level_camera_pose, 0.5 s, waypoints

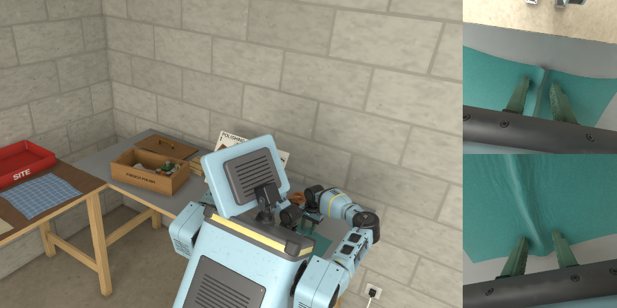R 423 1123 1356, 1 100 1, -78 0 62, 38. L 293 1123 1195, 0 100 0, -78 0 62, 33. Base. Camera 1137, 3 48 88, 100 -6 0
R606781589501600501422500562038 L573781549500600500422500562033 B500500500

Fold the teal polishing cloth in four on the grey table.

R606782589500600501422500562029 L573782549500600500422500562025
